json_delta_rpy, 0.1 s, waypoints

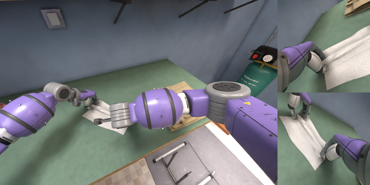R 484 36 24, -2 1 -100, 100 -8 -3, 0, tips 14 49 121, 21 54 126, 3 54 126, -13 48 122. L 613 213 17, 2 -1 -100, -86 50 -2, 23, tips 15 -29 124, 21 -66 125, 4 -66 125, -12 -65 121. Base. Head -5 42. Camera 177 -7 497, 74 -6 -67, -9 -100 0

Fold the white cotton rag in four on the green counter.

{"right": {"position": {"x": -0.2, "y": 0.4, "z": -0.2}, "rotation": {"roll": 0.0, "pitch": 0.6, "yaw": 0.0}, "thumb": {"thumb_x": 3.5, "thumb_y": 14.7, "thumb_z": -7.4}, "index": {"index_x": -1.4, "index_y": -14.7, "index_z": -6.7}, "middle": {"middle_x": 1.2, "middle_y": -9.1, "middle_z": -4.8}, "ring": {"ring_x": 0.0, "ring_y": -0.1, "ring_z": 0.0}}, "left": {"position": {"x": -4.5, "y": 2.8, "z": -3.2}, "rotation": {"roll": 0.2, "pitch": 0.3, "yaw": 0.0}, "grip": 0.39, "thumb": {"thumb_x": -0.2, "thumb_y": 11.9, "thumb_z": -0.1}, "index": {"index_x": 0.0, "index_y": -3.2, "index_z": 0.0}, "middle": {"middle_x": 0.0, "middle_y": -3.5, "middle_z": 0.2}, "ring": {"ring_x": 0.0, "ring_y": -4.8, "ring_z": 0.0}}, "base": {"forward": -0.2, "left": 0.0, "turn_left": 0.0}, "head": {"pan": -0.7, "tilt": 0.0}}
